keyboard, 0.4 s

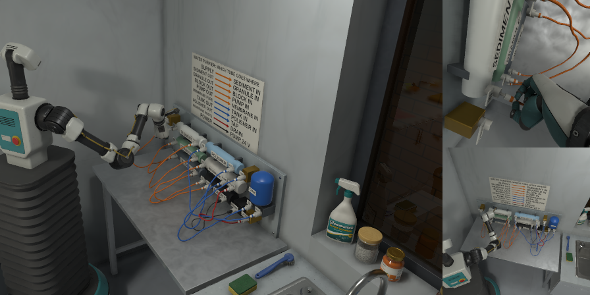R -277 915 2052, -11 43 90, 26 88 -39, 0, tips 17 37 107, 19 53 109, 7 45 62, -11 43 56, -22 42 51. Base. Camera 1970, 2 44 90, 100 -5 0

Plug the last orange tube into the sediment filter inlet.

> d2 r4 s1
